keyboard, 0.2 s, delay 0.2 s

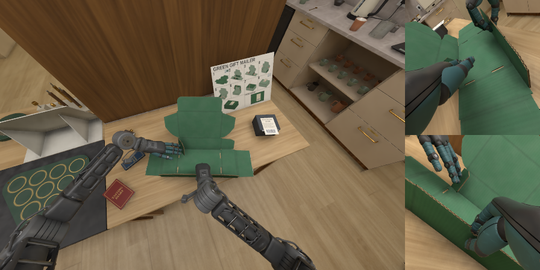R -10 674 161, -2 100 7, -9 -7 99, 0, tips 16 40 124, 21 52 125, 3 51 125, -12 49 121. L -217 685 265, 0 100 1, -98 0 -18, 28, tips 56 -104 75, 27 -143 97, 4 -150 107, -18 -145 97. Base. Head 0 60. Camera 1504, 0 87 50, 100 0 0

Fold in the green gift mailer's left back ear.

L> d11 f6 w4 x1 middle 0 4 5 ring 1 1 2
